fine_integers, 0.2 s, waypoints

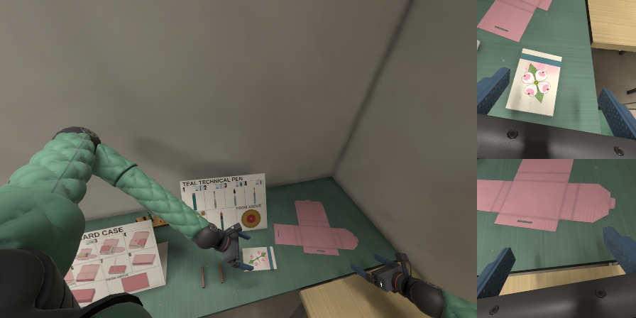R 594 -358 118, 62 45 -65, 59 -81 0, 110. L 466 99 151, 27 -68 -69, -93 -38 1, 110. Base. Camera 142 26 909, 73 25 -64, 33 -95 0
59426,-35794,11781,-25041,-8157,-11602,11000,46627,9896,15104,21027,-14070,8970,11000,0,0,0

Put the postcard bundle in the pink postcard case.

59428,-35806,11800,-25007,-8138,-11674,11000,46798,10649,14652,21363,-14223,8791,11000,7,6,1
